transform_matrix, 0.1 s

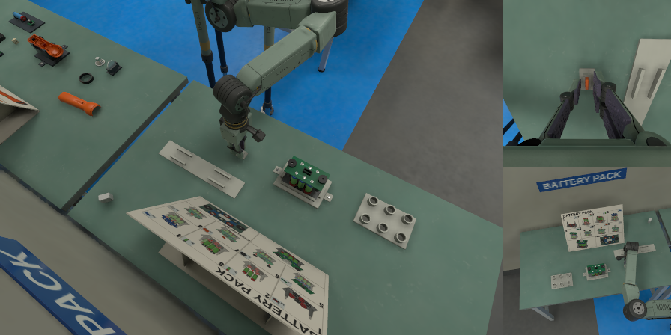R 666 84 35, 0 0 -100, 90 -43 0, 21. Base. Camera 1083 181 757, -44 -6 -90, -10 100 -3
matrix: 0.433 0.901 0.002 0.666 0.901 -0.433 -0.001 0.084 0.000 0.002 -1.000 0.035; gripper: 0.021
base: 0.000 0.000 0.000

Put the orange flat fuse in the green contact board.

matrix: 0.433 0.901 0.003 0.666 0.901 -0.433 -0.001 0.085 0.000 0.003 -1.000 0.035; gripper: 0.000
